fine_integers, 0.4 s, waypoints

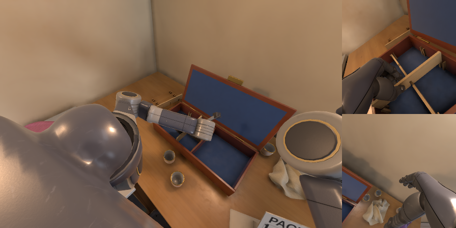R 558 -81 1311, 0 0 -100, 100 0 0, 96, tips 15 -12 123, 21 106 124, 4 106 125, -13 107 122, -28 104 102. L 441 291 856, 19 5 -98, -18 -98 -8, 0, tips 16 -40 124, 21 -56 125, 3 -53 124, -13 -49 121, -28 -53 109. Base. Head 45 47. Camera 90 58 1430, 48 48 -74, 71 -70 0
55786,-8064,131070,22214,22208,-53,9600,1494,-1205,12306,2112,10564,12424,394,10632,12533,-1255,10667,12163,-2816,10435,10223,44078,29145,85581,-30501,2900,-2799,0,1579,-4045,12399,2126,-5602,12507,299,-5300,12436,-1287,-4946,12092,-2798,-5289,10948,0,0,0,7890,8252

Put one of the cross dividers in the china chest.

55786,-8084,131072,22217,22210,-49,9600,1492,-1200,12307,2112,10562,12425,393,10631,12533,-1256,10666,12164,-2816,10434,10224,44066,29129,84459,-30499,2912,-2777,0,1245,-7737,10265,1900,-3000,11111,460,-4379,12018,-1096,-4094,11637,-2799,-5283,10948,-12,-2,-2,7872,8248
